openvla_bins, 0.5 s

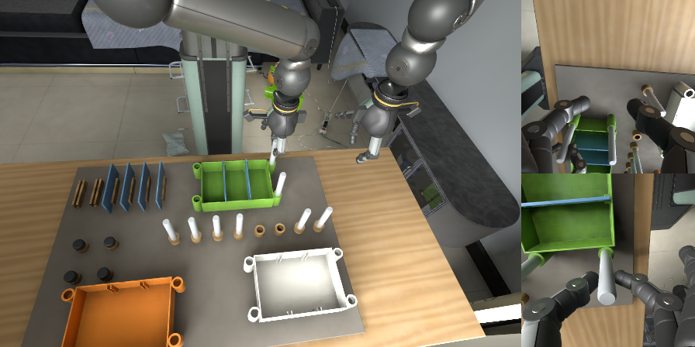R 42 -76 741, -10 54 84, -12 -84 53, 13, tips 0 -18 145, 23 79 145, 0 13 147, -23 79 145. L 237 -62 645, -9 56 83, 12 83 -55, 38, tips 0 29 145, 23 -103 129, 0 -27 147, -23 -103 129. Base. Camera 1458, 9 -56 -82

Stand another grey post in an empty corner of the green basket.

130 117 114 128 128 128 64 128 120 128 128 137 123 128 137 128 128 136 123 128 128 128 128 128 128 78 128 128 128 128 128 128 128 128 128 128 128 128 128 128 128
